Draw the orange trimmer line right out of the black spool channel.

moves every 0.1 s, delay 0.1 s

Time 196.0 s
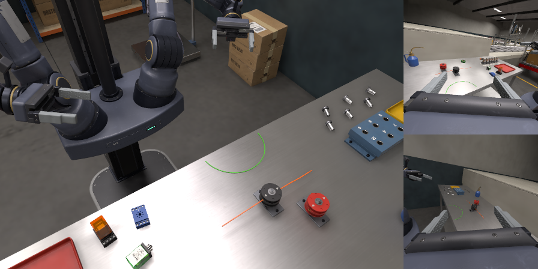C548 R432620377599515501506472404110e359569441 L527635462496513401400494503110e463592541

hold
R503501499500500501500
R507503498499500502490
R518507496498500505500
R532513494497499508492
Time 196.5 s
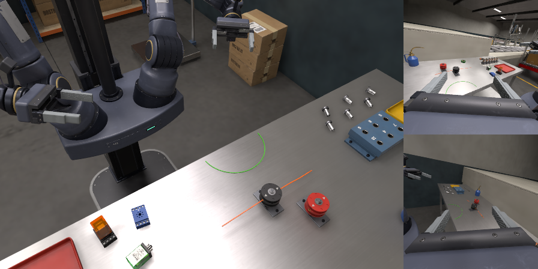C548 R436622377598519501507471404100e359569439 L527635462496513401400494503110e463592541

R541517492496499511500
R545518490495500512491
R546519490495500512500
R547521490495499513491
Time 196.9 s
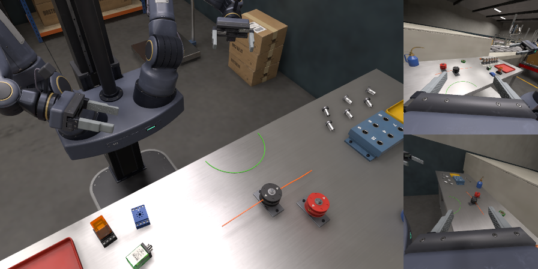C548 R455629373593536501514467407083e357568423 L527635462496513401400494503110e463592541

R546521490495499514500
R546521490495499513492
R545520490495500512500
R545520490494500512500
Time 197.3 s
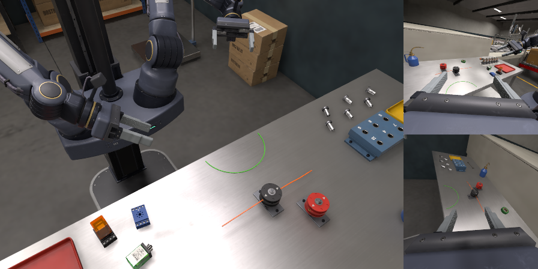C548 R475639368584554500522465409066e363570398 L527635462496513401400494503110e463592541

R544519490494500512491
R545521490494500512500
R544522491495500512491
R543524490495499513500 L499499500
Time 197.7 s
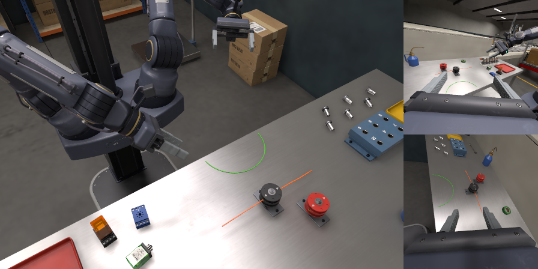C548 R494648364574568496530463412048e385571387 L527635462496513401400494503110e463592541

R543526489494499513491
R541526489494500513500
R541527489494500513497
R540528489494499513500
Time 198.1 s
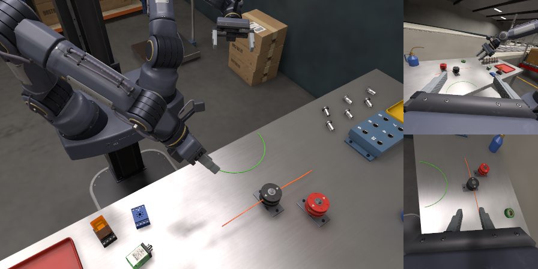C548 R513659359559580492539463416036e412576388 L527635462496513401400494503110e463592541

R537531489495499512500
R536534489495500512500
R531534489494500512500
R523531491495499510500
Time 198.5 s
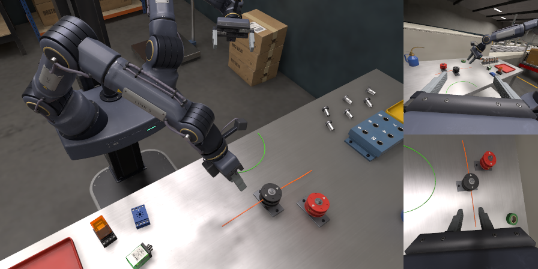C548 R528674354543589486546465418036e436590390 L528635462496513401400494503110e463592541

R515525494496499508500
R507515496498500504500
R503508498499500502500
hold
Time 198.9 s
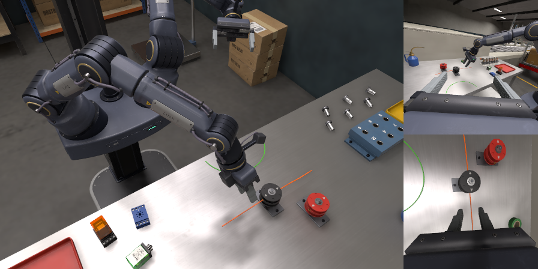C548 R533682352535592484550467420036e445599390 L527635462496513401400494503110e463592541

hold
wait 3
R498498500
hold
hold
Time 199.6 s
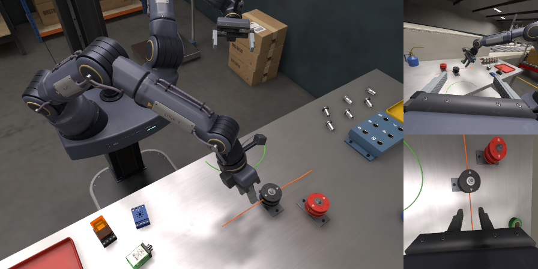C548 R533682352535592484550467420036e445599390 L528635462496513401400494503110e463592541

R498499501
hold
R499500500500500500497
R500503499
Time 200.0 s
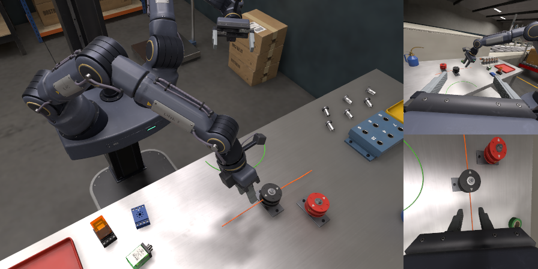C548 R533682352535592484550467420036e445599390 L527635462496513401400494503110e463592541

R502508499
R505515498499500500500
R507520497499500499489
R506521496
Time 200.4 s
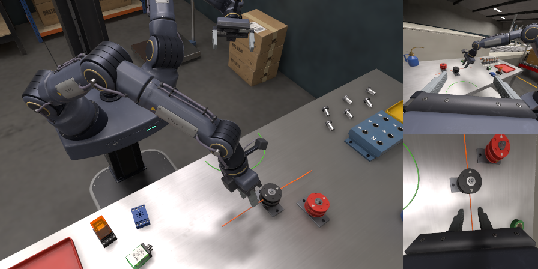C548 R535688351535592483550466420022e448603389 L528635462496513401400494503110e463592541

R506518496
R504512498
R502507500
R500502500
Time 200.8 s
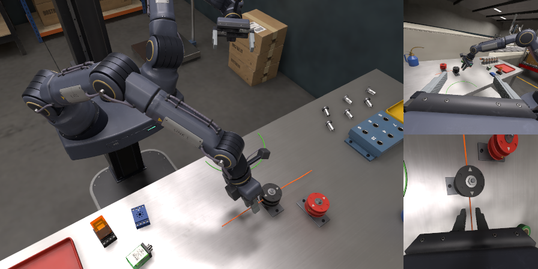C548 R538694350536592483550466420022e451608388 L528635462496513401400494503110e463592541

hold
hold
R499499500500500500478
hold
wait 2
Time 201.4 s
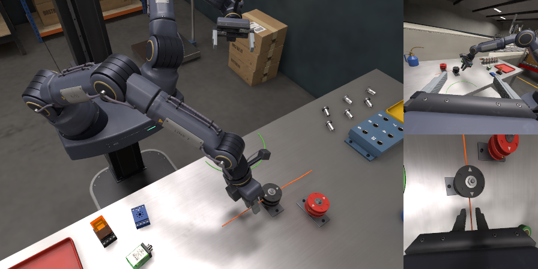C548 R538694350536592483550466420018e451608388 L528635462496513401400494503110e463592541

hold
hold
hold
hold
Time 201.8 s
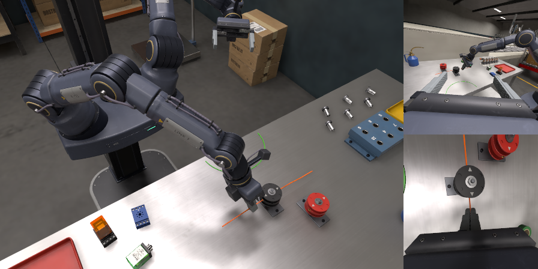C548 R538694350536592483550466420001e451608388 L528635462496513401400494503110e463592541

hold
R495499498
R490499495
R481499489e488490490
R472498483e483486486
R465498478e479484484
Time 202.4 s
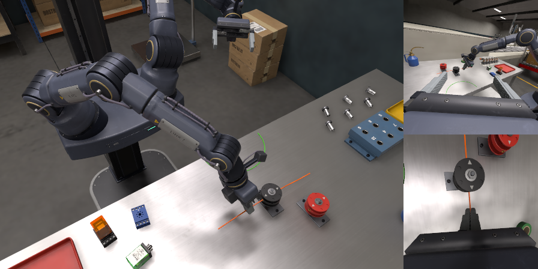C548 R532694347536592483550466420001e446604385 L528635462496513401400494503110e463592541

R462499476499500500500e477484483
R461499475
R460499475
R460499475
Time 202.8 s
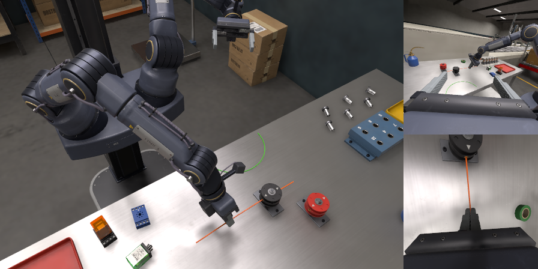C548 R516694336536592482550465421000e435597377 L527635462496513401400494503110e463592541

R461499476
R461499475
R462500476
R462501476
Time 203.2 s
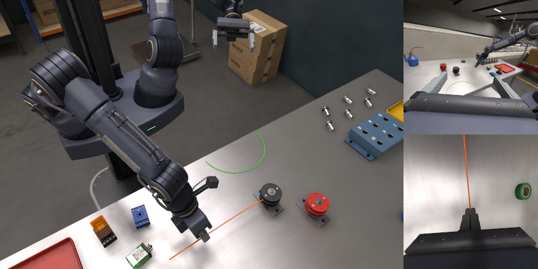C548 R499694326536592482550465421000e424594371 L528635462496513401400494503110e463592541

R465502479
R474506484
R483511490
R492510495
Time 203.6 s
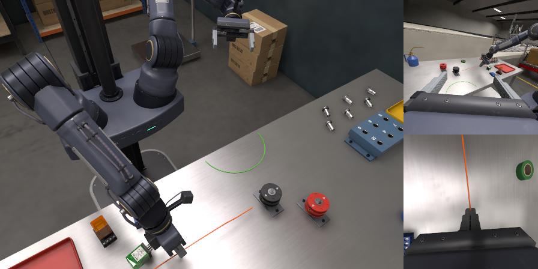C548 R486696318536592482550465421000e416594365 L527635462496513401400494503110e463592541

R497506499
hold
R498500500
hold
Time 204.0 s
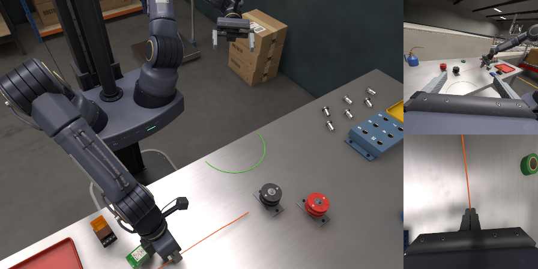C548 R485699317536592482550465421000e416595365 L527635462496513401400494503110e463592541

hold
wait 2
R499499500500500499516
hold
hold
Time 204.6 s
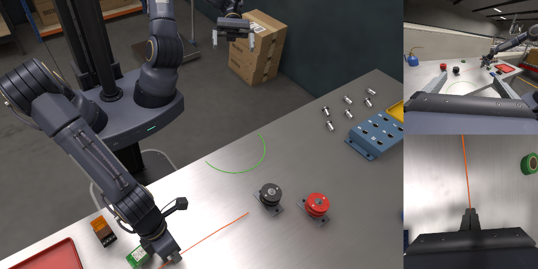C548 R485699317536591482550465421000e416595364 L527635462496513401400494503110e463592541

hold
hold
hold
R499499501500500500506
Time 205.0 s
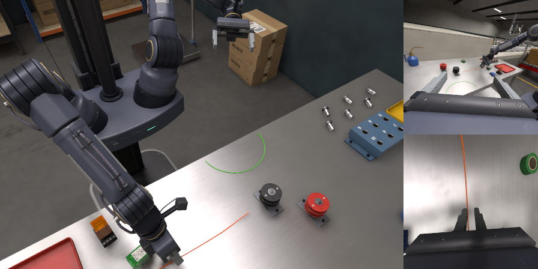C548 R485699317536591482550465421017e416595364 L527635462496513401400494503110e463592541

R497494502
R495487503499500500521
R491475504
R487464506500500500529
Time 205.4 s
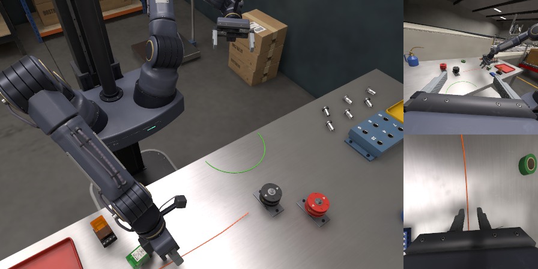C548 R484695318536591482550464421043e413591367 L527635462496513401400494503110e463592541

R486457507
R487457507500500500513e477479514
R489460506
R491464504
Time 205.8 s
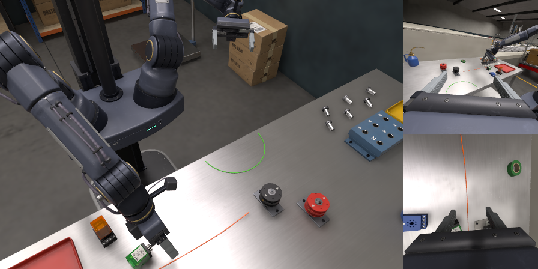C548 R478677321536591481550464421071e404582374 L527635462496513401400494503110e463592541

R494476503
R496486501
R498495500
hold
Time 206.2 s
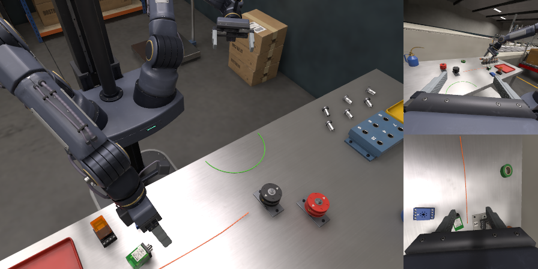C548 R476668321536591481550464421071e401579376 L527635462496513401400494503110e463592541

hold
hold
hold
hold
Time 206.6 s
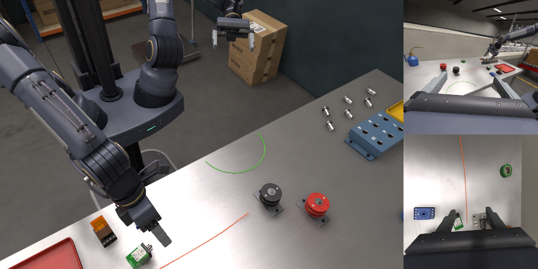C548 R476668321536591482550464421071e401579376 L527635462496513401400494503110e463592541

hold
hold
hold
hold
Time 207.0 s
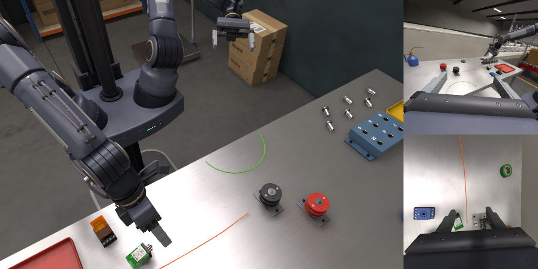C548 R476669321536591482550464421071e401579376 L527635462496513401400494503110e463592541

done
